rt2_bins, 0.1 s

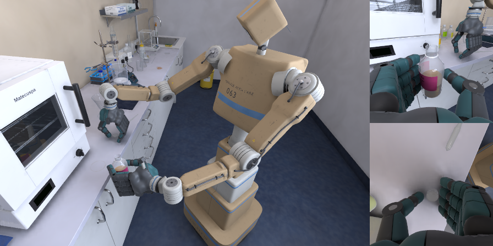R 614 -425 28, 5 -2 -100, -82 57 -5, 40, tips 0 -34 180, 43 32 183, 14 32 183, -14 32 183, -43 32 183. L 697 -112 74, 37 -91 -18, -93 -37 0, 55, tips 0 42 180, 43 -39 183, 14 -39 183, -14 -39 183, -43 -39 183. Camera 846 474 726, -52 -63 -58, -79 62 4

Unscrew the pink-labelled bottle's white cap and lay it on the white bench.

0 128 128 128 128 128 128 186 128 128 128 128 128 128 128 128 128 128 128 128 128 128 128 128 128 128 128 128 128 189 128 128 128 128 128 128 128 128 128 128 128 128 128 128 128
